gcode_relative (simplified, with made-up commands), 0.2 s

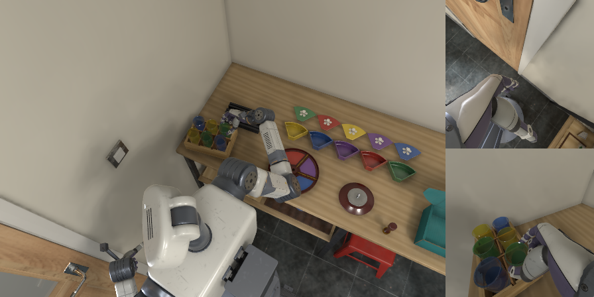R 349 -525 105, 37 60 -71, 85 -53 0, 33, tips 15 14 124, 14 79 125, 7 45 63, -10 43 56, -22 42 51. L 355 129 96, 12 -71 -70, -34 -69 64, 96, tips 15 12 123, 21 -106 124, 4 -106 125, -13 -107 122, -28 -104 102. Base. Camera -182 72 1430, 32 -33 -89, -84 -53 -10

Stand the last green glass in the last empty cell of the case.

T1 G91 G1 X0.0 Y0.0 Z0.0 A0.0 B0.0 C0.0 S18.0
T1 M100 (thumb) -0.5 -7.4 1.5
T1 M100 (index) -0.6 7.1 1.4
